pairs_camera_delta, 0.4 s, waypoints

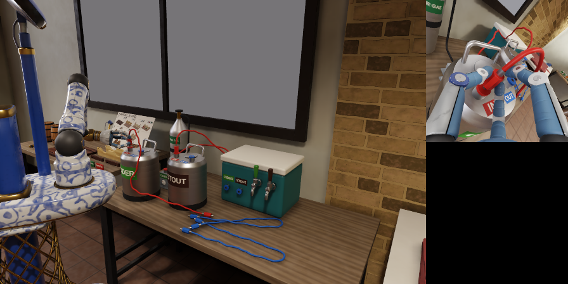R -471 -12 1658, 98 13 15, 13 15 -98, 22, tips 0 -16 148, 16 12 147, -16 14 148. Base. Camera 752, 1 -96 -26

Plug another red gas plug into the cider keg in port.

position x=+0 y=+14 z=+4 rotation rx=+3.6 ry=+0.0 rz=+0.3 grip=-1 thumb thumb_x=+0 thumb_y=+36 thumb_z=-24 index index_x=+3 index_y=-21 index_z=-5 middle middle_x=+6 middle_y=-23 middle_z=-8 | base forward=+0 left=+0 turn_left=+0.0
